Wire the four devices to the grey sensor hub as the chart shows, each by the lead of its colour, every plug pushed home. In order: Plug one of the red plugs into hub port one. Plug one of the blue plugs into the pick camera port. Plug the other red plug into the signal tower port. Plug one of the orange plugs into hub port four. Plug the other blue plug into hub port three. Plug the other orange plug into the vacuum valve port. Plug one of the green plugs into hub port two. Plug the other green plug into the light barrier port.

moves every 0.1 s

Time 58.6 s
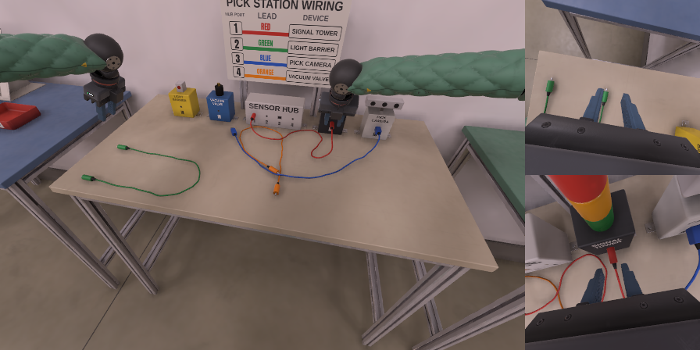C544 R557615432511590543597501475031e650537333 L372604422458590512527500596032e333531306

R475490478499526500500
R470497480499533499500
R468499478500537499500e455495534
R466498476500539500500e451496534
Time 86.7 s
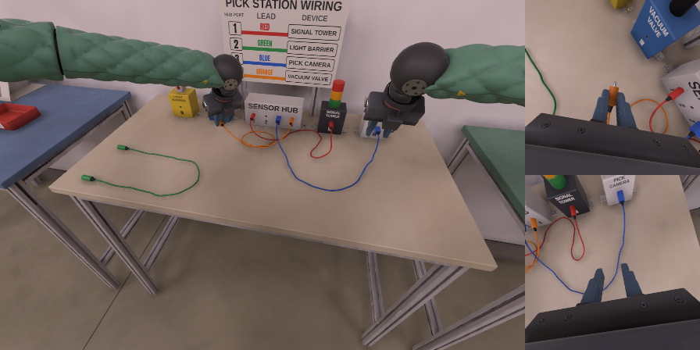C544 R572594384510590543597500478031e676535298 L460614431479590537588501548014e372529340

L479500528501532499500
L481499525501528499500
L483499522500526500500
L486500519500523500500e493512498
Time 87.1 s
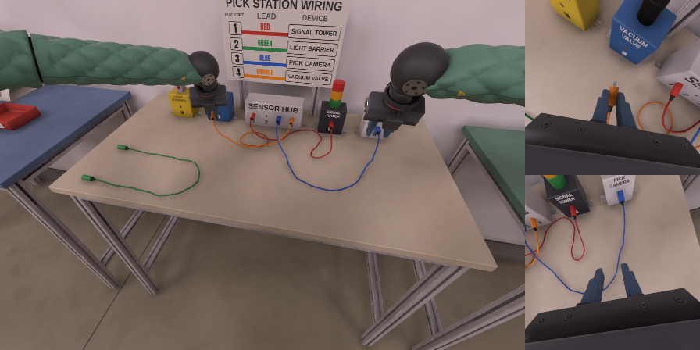C544 R572594384510590543597500478031e677535298 L453614441495591542600501510014e364533335

L489503519501521499500e496513500
L492508520501518499500
L496513520500515500500
L500515518500510500500
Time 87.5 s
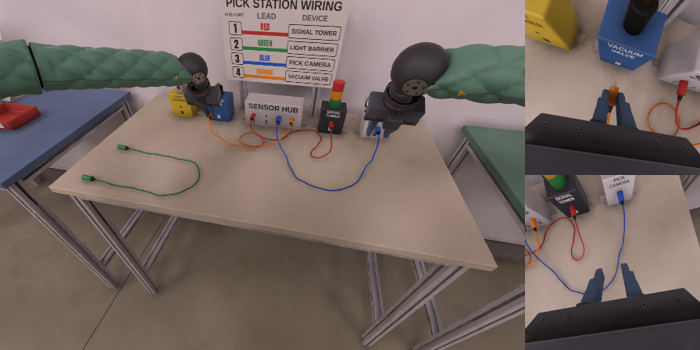C544 R573593384510590543597500478031e677535298 L450619450506591542599500486014e362538335

L502514515500506500500
L501510510501504500500
L501506506501503500500
hold
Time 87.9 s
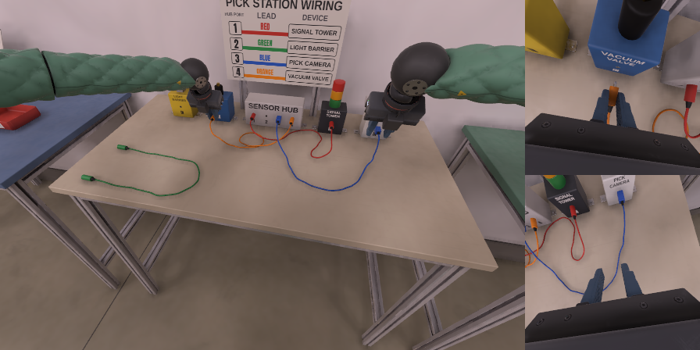C544 R572594384510590543597500478031e676535297 L451623454508590542598500480014e364542337

L500499500
hold
hold
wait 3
L499498502
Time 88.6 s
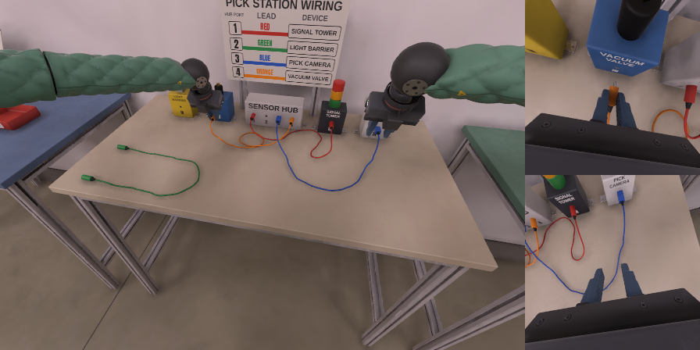C544 R572594384510590543597500478031e676535297 L451623454508590542598500480014e365542338

L499498506
L500499509500501500500
L501499510
L501499508
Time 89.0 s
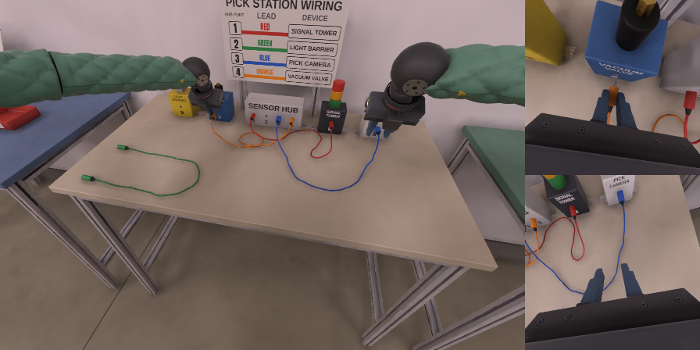C544 R572594384510590543597500478031e676535297 L451623458509590542598500479014e367543339

L500498505
L500498504
L500498505
L501499506
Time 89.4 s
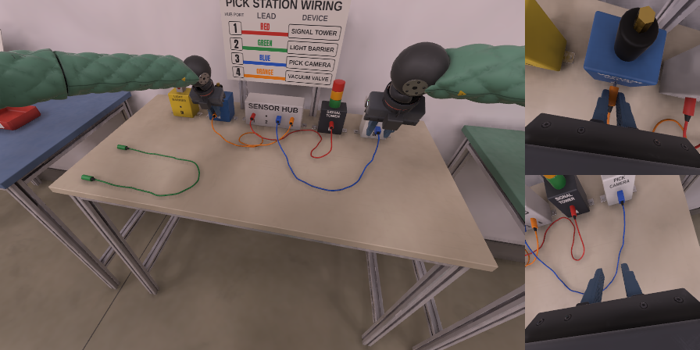C544 R572593384510590543597500478031e676535297 L452623461509590542598500479014e369544341

L501499506
L501499507
L501499507
hold
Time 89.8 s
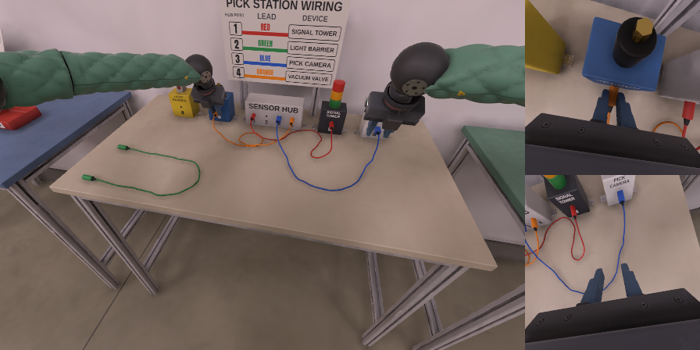C544 R573593384510590543597500478031e676535298 L452623463508591541598500479014e371545342

L500499503
L500499503501500499500
hold
hold
L499499500
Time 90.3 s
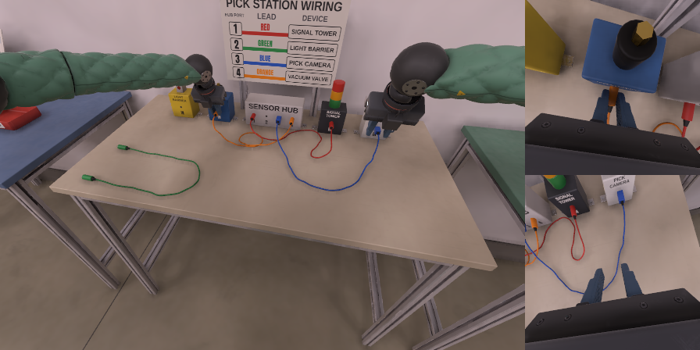C544 R573593384510590543597500478031e676535298 L452623463509591541598500479014e372545343

L499499498
hold
L499498498501500500518
hold
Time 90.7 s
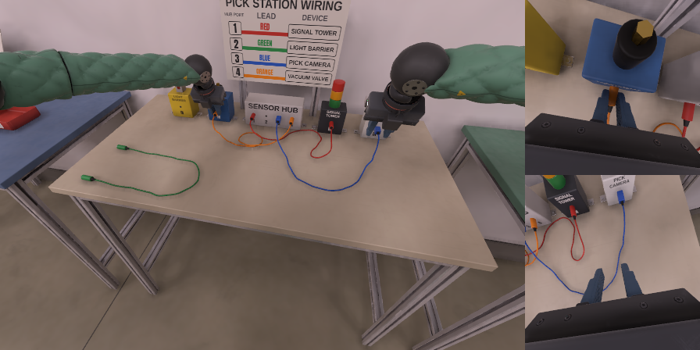C544 R572594384510590543597500478031e676535297 L452623463509590542598500480014e370545341

hold
hold
L499499498
hold
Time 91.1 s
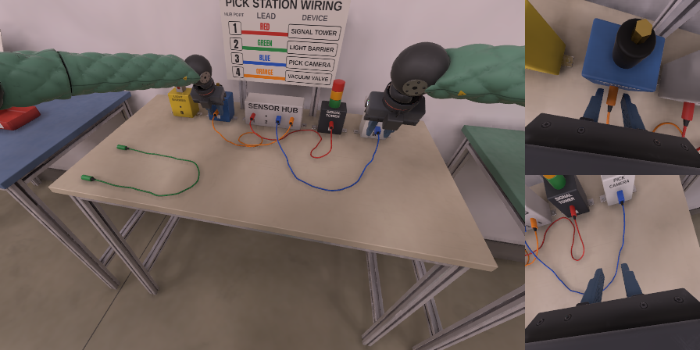C544 R572594384510590543597500478031e676535297 L452623462509590542598500480032e370545341

hold
L499498499
hold
L499497498
L498491493
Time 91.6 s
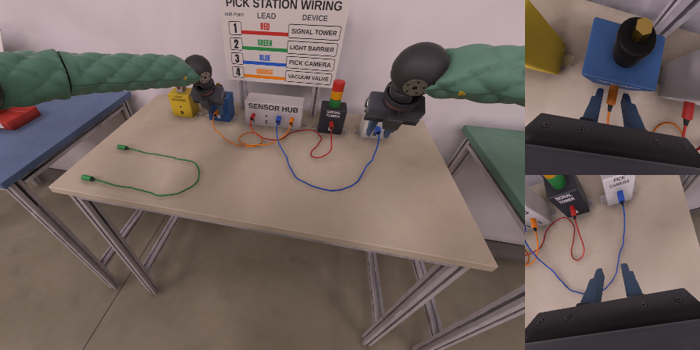C544 R572594384510590543597500478031e676535297 L452623462509590542598500479032e370545341

L495483486500499500500
L488476478500496500500
L480474472500491500500e483483487
L465479471500482500500e480482484
